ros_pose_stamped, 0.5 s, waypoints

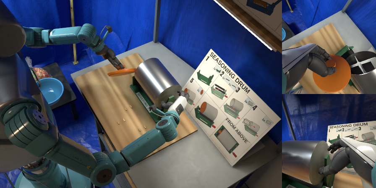R 622 -198 155, 19 78 -60, 97 -4 26, 70, tips 15 5 124, 21 89 126, 4 89 125. L 518 71 152, 33 -83 -45, -24 -54 81, 25, tips 16 -26 124, 20 -66 125, 4 -67 125. Base. Camera 101 -798 1234, 31 51 -80, 86 -50 1
right_pose: {position: {x: 0.6220, y: -0.1985, z: 0.1546}, orientation: {x: -0.605, y: -0.659, z: -0.392, w: 0.216}}
right_gripper: {position: 0.0696}
right_thumb: {thumb_x: 0.0152, thumb_y: 0.0045, thumb_z: 0.1242}
right_index: {index_x: 0.0212, index_y: 0.0890, index_z: 0.1256}
right_middle: {middle_x: 0.0039, middle_y: 0.0893, middle_z: 0.1250}
left_pose: {position: {x: 0.5184, y: 0.0706, z: 0.1517}, orientation: {x: 0.852, y: -0.021, z: 0.207, w: 0.480}}
left_gripper: {position: 0.0254}
left_thumb: {thumb_x: 0.0157, thumb_y: -0.0263, thumb_z: 0.1241}
left_index: {index_x: 0.0204, index_y: -0.0664, index_z: 0.1249}
left_middle: {middle_x: 0.0035, middle_y: -0.0670, middle_z: 0.1252}
base: {forward: 0.0000, left: 0.0000, turn_left: 0.000}

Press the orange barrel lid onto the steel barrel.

right_pose: {position: {x: 0.6219, y: -0.1984, z: 0.1546}, orientation: {x: -0.605, y: -0.659, z: -0.392, w: 0.216}}
right_gripper: {position: 0.0698}
right_thumb: {thumb_x: 0.0153, thumb_y: 0.0039, thumb_z: 0.1241}
right_index: {index_x: 0.0212, index_y: 0.0888, index_z: 0.1254}
right_middle: {middle_x: 0.0040, middle_y: 0.0897, middle_z: 0.1250}
left_pose: {position: {x: 0.5935, y: 0.0696, z: 0.1655}, orientation: {x: 0.750, y: 0.224, z: 0.147, w: 0.604}}
left_gripper: {position: 0.0105}
left_thumb: {thumb_x: 0.0177, thumb_y: -0.0563, thumb_z: 0.1130}
left_index: {index_x: 0.0199, index_y: -0.0483, index_z: 0.1189}
left_middle: {middle_x: 0.0043, middle_y: -0.0552, middle_z: 0.1204}
base: {forward: -0.0001, left: -0.0001, turn_left: 0.000}
